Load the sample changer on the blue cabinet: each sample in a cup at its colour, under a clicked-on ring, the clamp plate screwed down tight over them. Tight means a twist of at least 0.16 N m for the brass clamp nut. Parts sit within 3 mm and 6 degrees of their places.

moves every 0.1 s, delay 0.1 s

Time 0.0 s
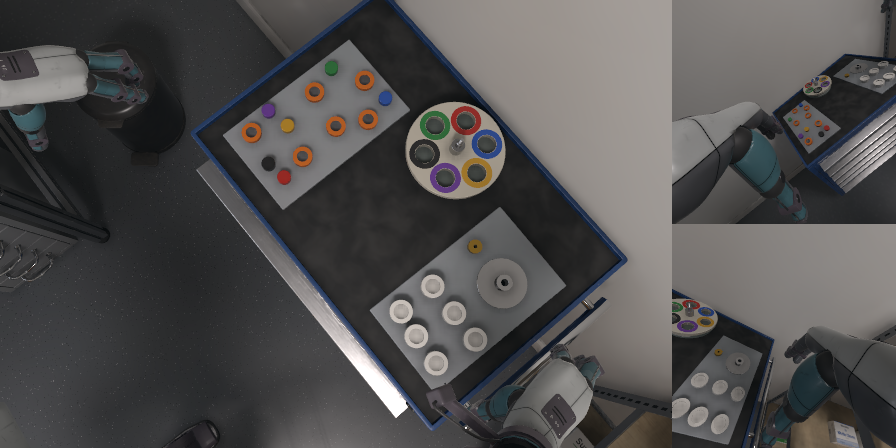C580 R557698231500600500586500551119t521486652i530630654m506630655e548685109 L415684317500600500413500450119t521514652i530370654m506370654e316712287

hold
R500500499
R500500498 L500500498 B501501501
R500500496 L501500497 B502502501
R500500494 L501500496 B503503502
R501501493500501500500 L502501496500501500500 B504503502
R500500491 L502500494 B505504503
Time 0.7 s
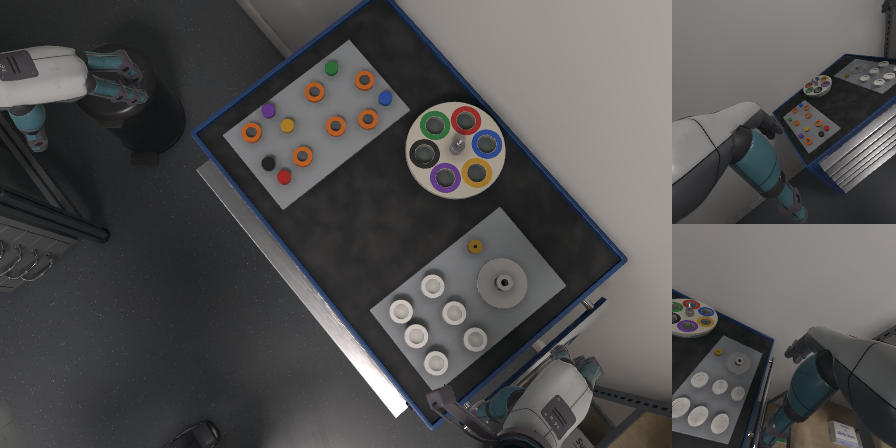C580 R557698230500600500586500551119t521486652i530630654m506630655e549686109 L415684317500600500414500450119t521514652i530370654m506370654e316712288

R500500489 L503500492 B506505503
R500500487 L503500491500501500500 B506506504
R500500486500501500500 L503500490 B507507504
R500500485 L503500489 B508507505
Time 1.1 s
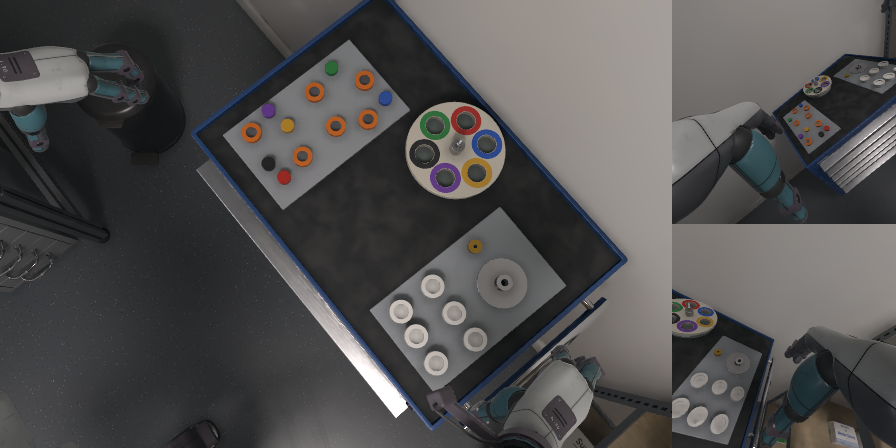C580 R557698230500600500586500551119t521486652i530630654m506630655e550687110 L415684317500600500413500450119t521514652i530370654m506370654e316712290

R500500483500501500500 L503500488500501500500 B509508505
R501501481499501501500 L504500487 B509508506
R501500480499502501500e501500481 L504500486499502500500 B510509506
R500500479e500497481 L504500485 B511510507
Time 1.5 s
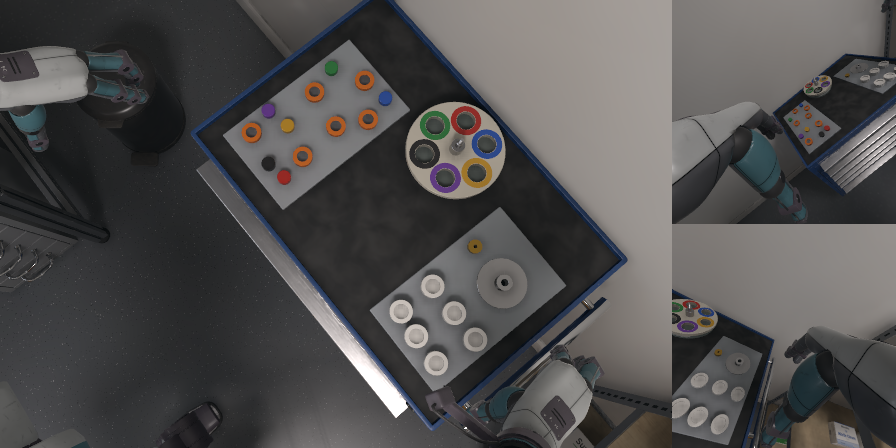C580 R557699230500600500586500551119t521486652i530630654m506630655e553688110 L415684317500600500414500450119t521514652i530370654m506370654e315712293

R499499478500501500500e501501478 L504500485500501500500 B512511507
R499500477500501500500e501503480 L505500484500501500500 B512511507
R500501476500502500500e501504479 L505500483500502500500 B512511507
R501500475e500502479 L505500482 B512511508
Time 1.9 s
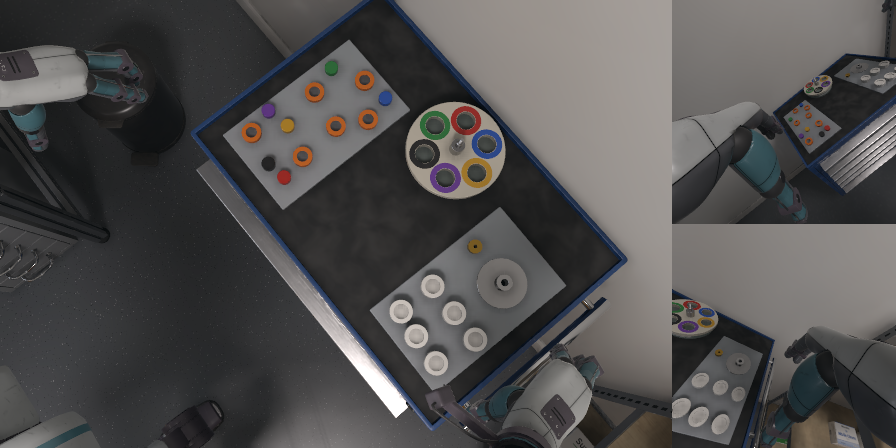C580 R557698231500600500586500551119t521486652i530630654m506630655e556688111 L415684317500600500414500450119t521514652i530370654m506370654e314711298

R501499474499502500500e500502477 L505500482500502500500 B513511508
R500499474e499501479 L504500482 B513512508
R500500475499502501500e499501476 L505500483499502500500 B513512508
R500501475e499503477 L505500483 B513512508
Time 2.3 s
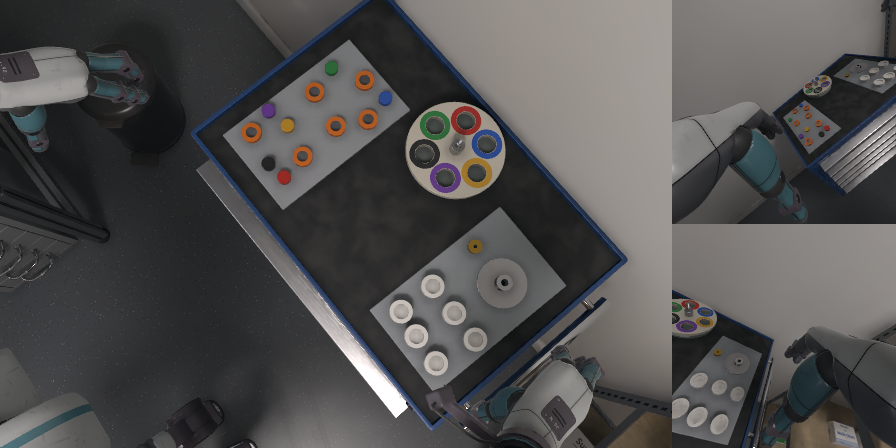C580 R557698230500600500586500551119t521486652i530630654m506630655e558689112 L415684317500600501413500450119t521514652i530370654m506370654e313711304

R500500474500501500500 L505499482499502500500 B513512508
R500501473500502500500 L505500481 B513512508
R500500474 L505500481500502500500 B513512508
R500500475 L505500482 B513512508
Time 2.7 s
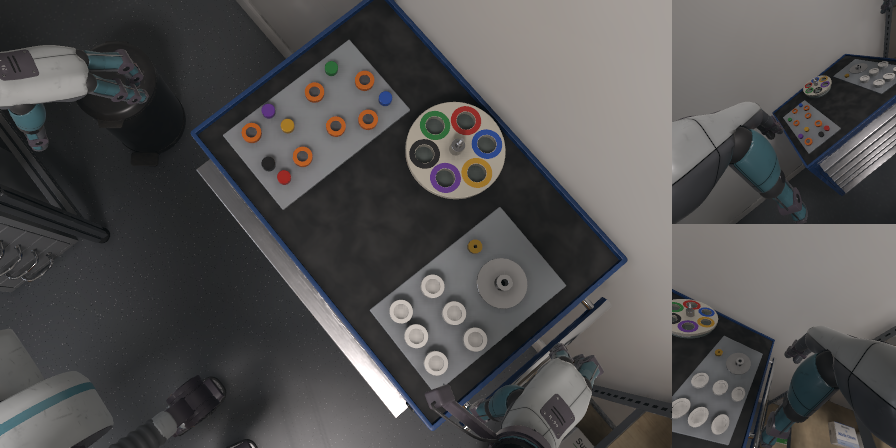C580 R557699231500600500586500551119t521486652i530630654m506630655e560690114 L415684317500600500413500450119t521514652i530370654m506370654e312711310

R500500476499502500500 L505500483500502500500 B513511508
R500500476 L505500484 B513511507
R501499477 L504500484 B512511507
R500500477500501501500 L504500484499501500500 B511510507
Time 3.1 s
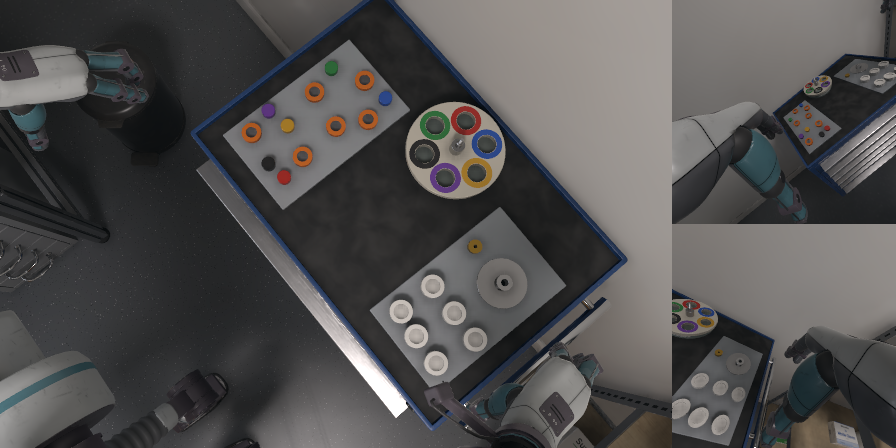C580 R557698231500600500586500551119t521486652i530630654m506630655e562692116 L415684317500600500414500450119t521514652i530370654m506370654e312710316

R499500479500502501500e496500480 L504500485499502500500 B511509507
R499500479 L504500485 B510509506
R501500481500501500500 L504500486500501500500 B510509505
R501500483 L503500488500501500500 B509508505
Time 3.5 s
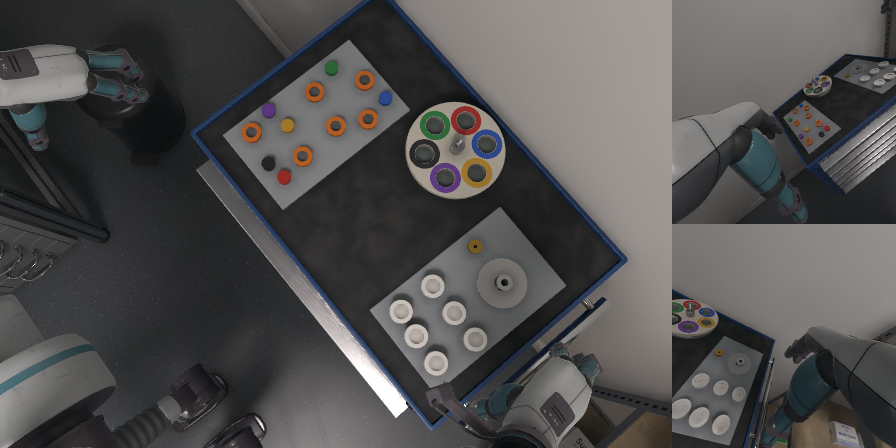C580 R557698231500600500586500551119t521486652i530630654m506630655e563693116 L415684317500600500414500450119t521514652i530370654m506370654e312709322

R500500485499501500500 L503500489500501500500 B508508505
R500500485 L503500490500501500500 B507507505
R499500487500501500500 L502500491 B507506504
R500499489 L502499492 B506505504
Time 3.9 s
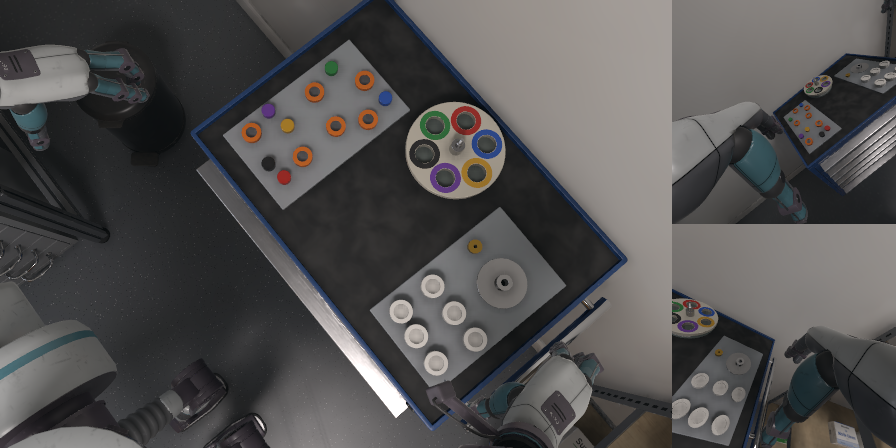C580 R557699231500600500586500551119t521486652i530630654m506630655e563694117 L415684317500600500414500450119t521514652i530370654m506370654e312708326

R501500490 L503499493499501500500 B505504503
R501500492 L502500495 B504503502
R500500494500501500500 L501500496 B503503501
R500500496 L500500497 B502502501
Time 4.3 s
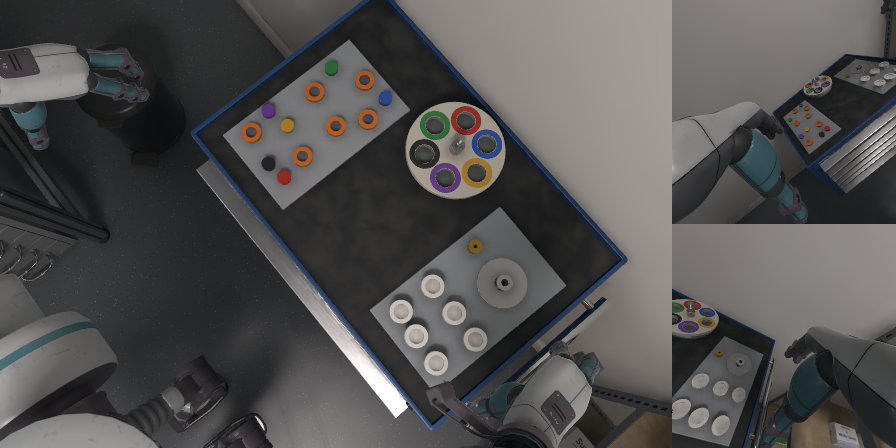C580 R557698231500600500586500551119t521486652i530630654m506630655e563695117 L415684317500600500414500450119t521514652i530370654m506370654e312707329

hold
L500500499
hold
hold
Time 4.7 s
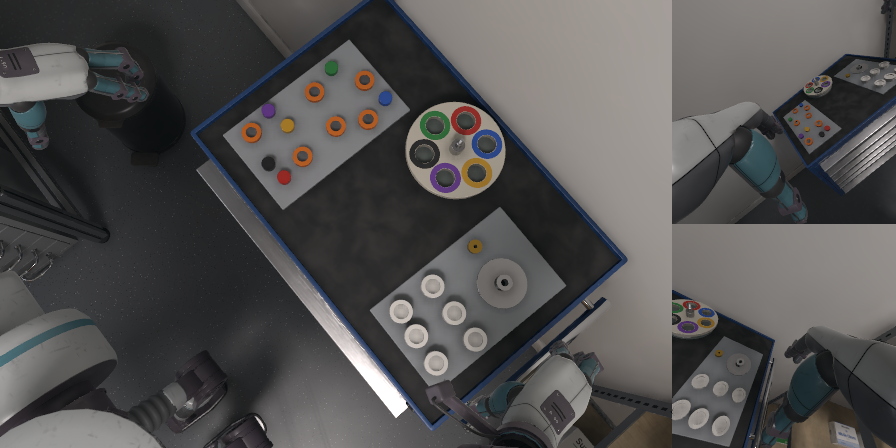C580 R557698232500600500586500551119t521486652i530630654m506630655e563695118 L415684318500600499414500450119t521514652i530370654m506370654e312707329

hold
hold
hold
hold
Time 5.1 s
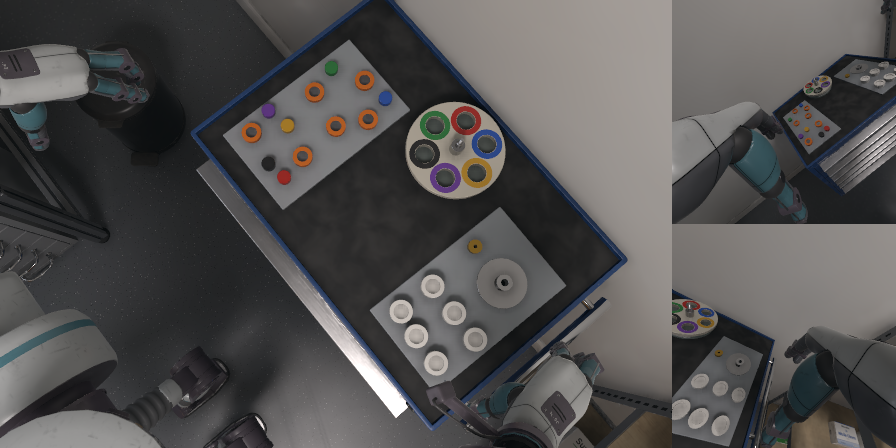C580 R557698231500600500586500551119t521486652i530630654m506630655e563695118 L415684317500600499414500450119t521514652i530370654m506370654e312707329

hold
L500500501
L500500502
L500500503
L501500503500499500500
L501501503
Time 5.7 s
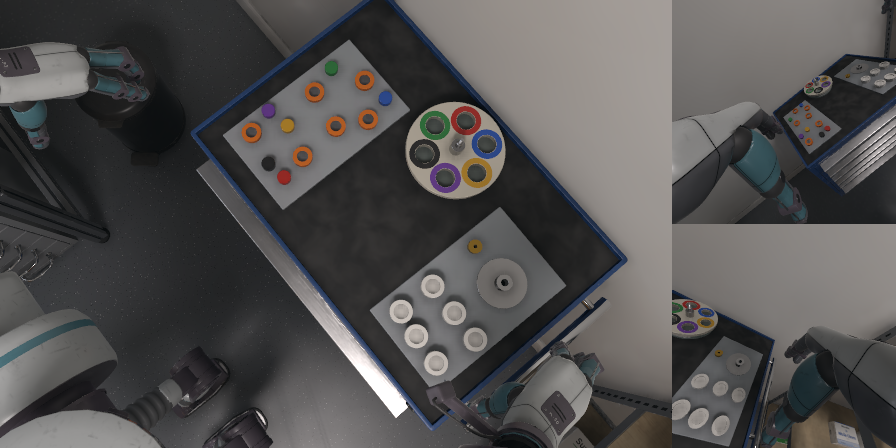C580 R557698231500600500586500551119t521486652i530630654m506630655e563695118 L415684318500600499414499450119t521514652i530370654m506370654e312707329

L501501503
L500500504
L500500504500499499500
L500501505
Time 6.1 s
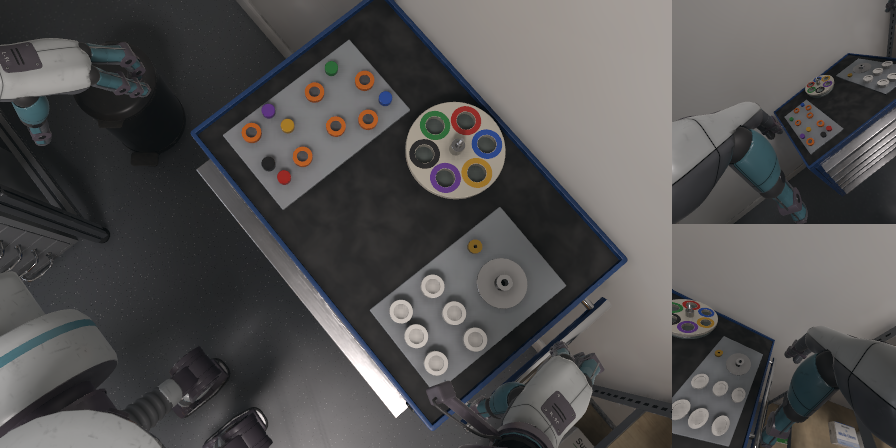C580 R557699231500600500586500551119t521486652i530630654m506630655e563695118 L415684319500600499414499449119t521514652i530370654m506370654e312707329

L500501505
L500501506499499500500
L501501507
L501501507500499500500
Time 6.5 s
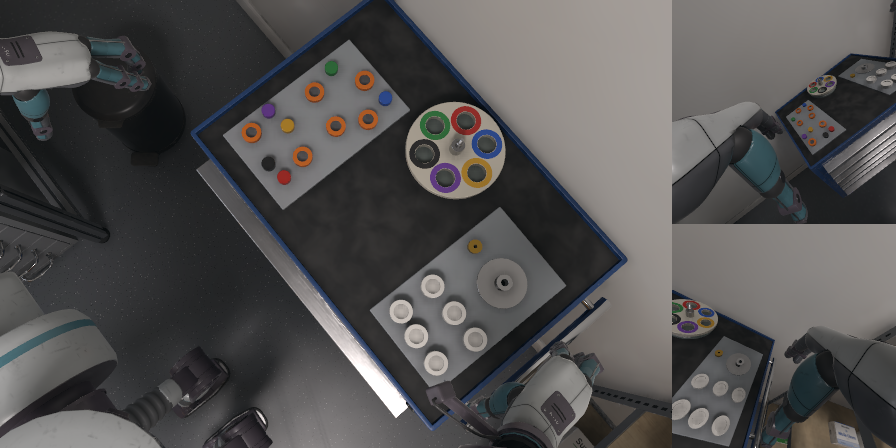C580 R557698231500600500586500551119t521486652i530630654m506630655e563695118 L415685321501600499415500448119t521514652i530370654m506370654e311708329

L501501507500499499500
L500501508500498499500
L500502509
L501502509500499500500
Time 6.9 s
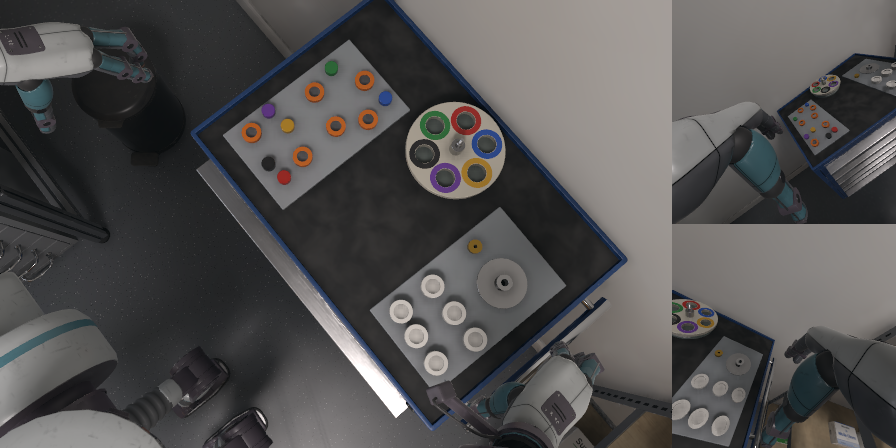C580 R557699231500600500586500551119t521486652i530630654m506630655e563695118 L416685325501600498416500446119t521514652i530370654m506370654e310708328

L501502509499499499500
L501502509499498499500
L500503510
L501503510500498500500
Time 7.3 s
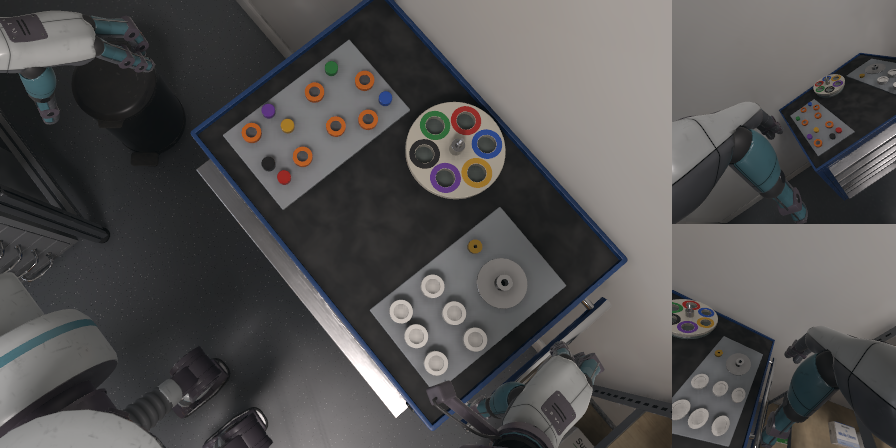C580 R557699231500600500586500551119t521486652i530630654m506630655e563695118 L416686328502600497417500445119t521514652i530370654m506370654e310709328

L501503511e498503499
L501504511500499499500e497503498
L501504512500499499500e497504498
L501504512499498499500e497503498
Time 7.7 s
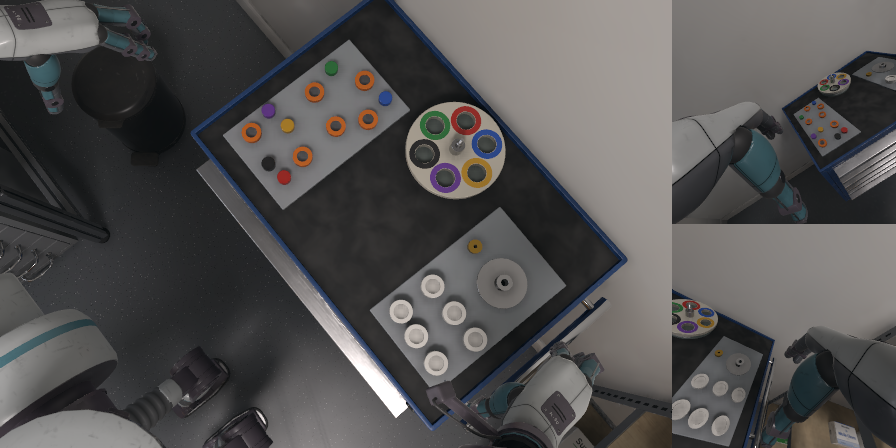C580 R557699231500600500586500551119t521486652i530630654m506630655e563695118 L416687333503600497418500443119t521514652i530370654m506370654e309710327

L501505512499498499500e497503498
L501505512
L501505512500499499500
L502505513500498499500
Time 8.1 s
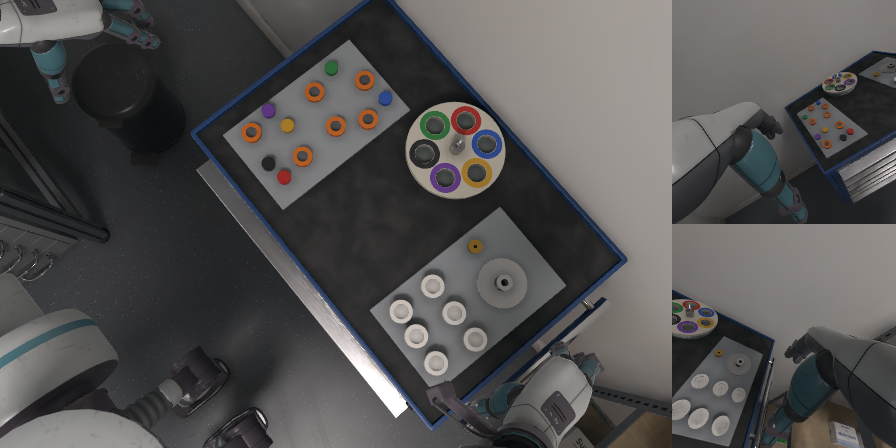C580 R557698231500600500586500551119t521486652i530630654m506630655e563695118 L417689337504600496419501441119t521514652i530370654m506370654e308711327

L502506513499498499500
L502507513
L502507513
L502507512499499499500
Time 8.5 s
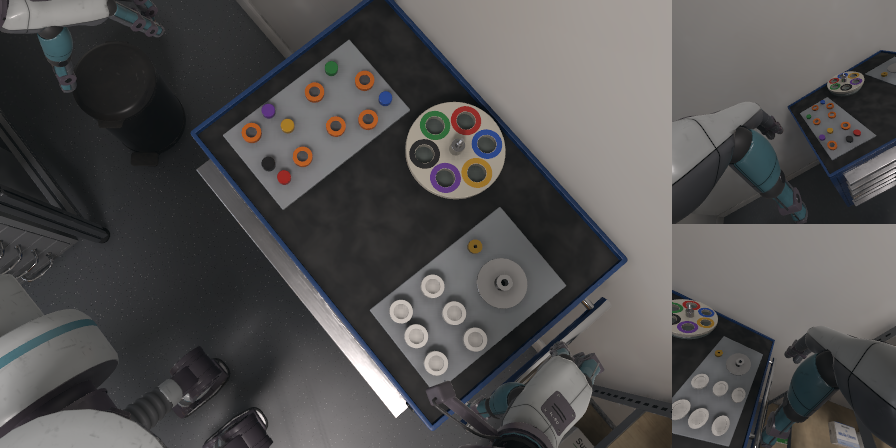C580 R557698231500600500586500551119t521486652i530630654m506630655e563695118 L418692343505600494420501439119t521514652i530370654m506370654e307712326

L502507512
L503508512
L503508512499500499500
L504508512
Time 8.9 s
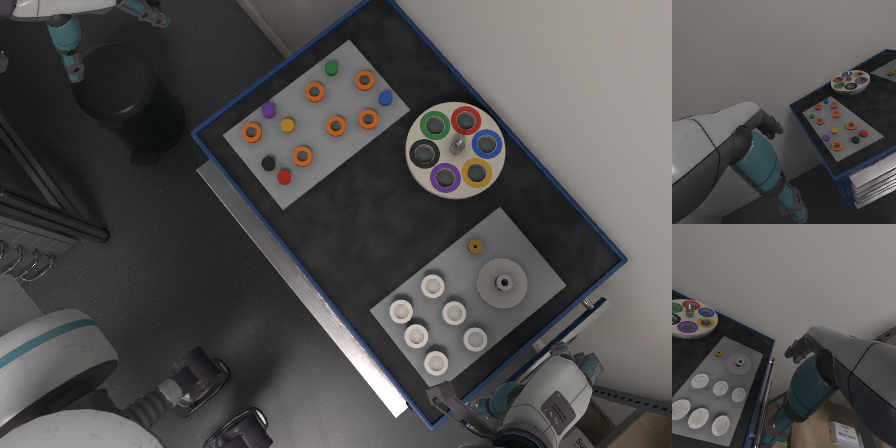C580 R557698231500600500586500551119t521486652i530630654m506630655e563695118 L419695348506600493421501439119t521514652i530370654m506370654e306712325

L504508512
L505509512500500499500
L506509511
L506509511499500499500
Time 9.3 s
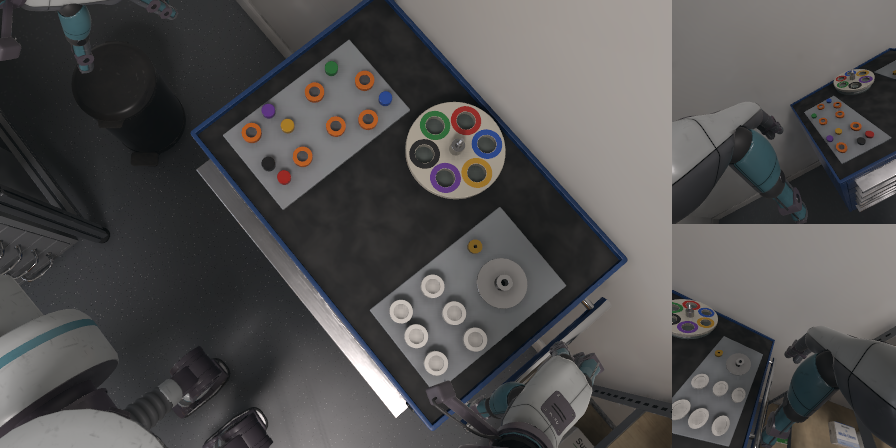C580 R557698231500600500586500551119t521486652i530630654m506630655e563695118 L421698353507599492421501439119t521514652i530370654m506370654e306713325

L507508511
L508508511
L508509510500500500500
L509509510500501500500
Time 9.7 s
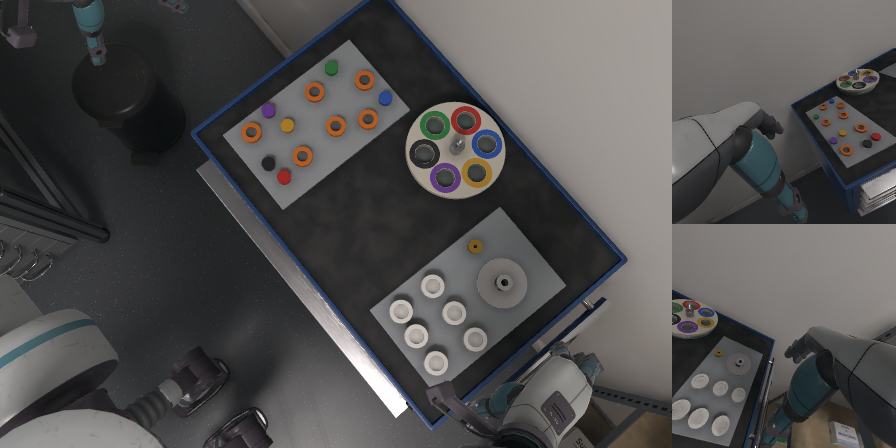C580 R557698231500600500586500551119t521486652i530630654m506630655e563695118 L423701357508599491421501439119t521514652i530370654m506370654e307713326

L509508510
L510508509500501500500
L510508508e505499504
L511508508500501500500e505499504
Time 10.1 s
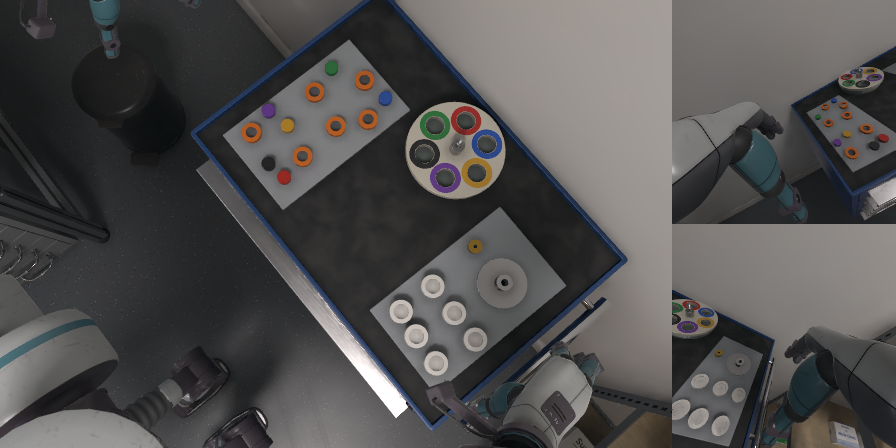C580 R557698231500600500586500551119t521486652i530630654m506630655e563695118 L427705361508599490420500440119t521514652i530370654m506370654e308713327

L511507509e521525516
Re499500499 L511507508501501500500e541552526
L513502509501502500500e542549527
L521500509502503500500e547543530
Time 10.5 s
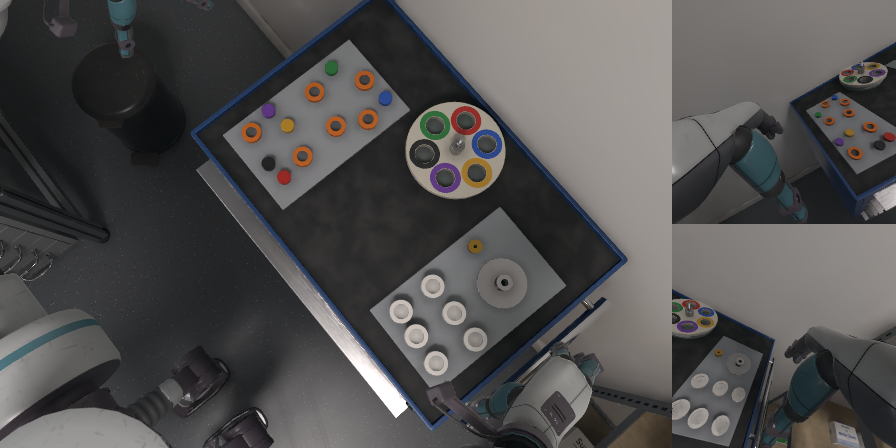C580 R557699231500600500586501551119t521486652i530630654m506630655e563697118 L430710364507599490420499440119t521514652i530370654m506370654e310715328

L532517509e553549534
L543519511501506502500e559546538
L553519512502508503500e564540541
L561520511e569536544
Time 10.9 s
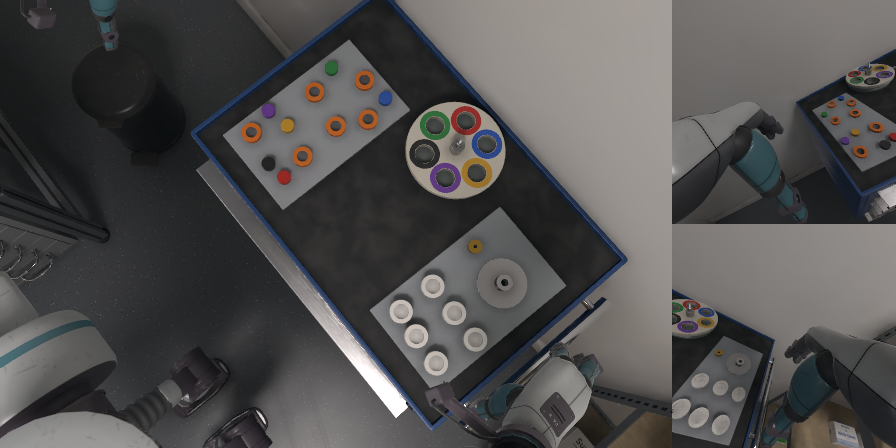C580 R557698231500600500586500551119t521486652i530630654m506630655e563695117 L425707366508599491422501437119t521514652i530370654m506370654e308716327

L568518508503511503500e574531546
L575516506504513504500e577526548
L583513504505514504500e579520549
L590514502505516504500e582517550
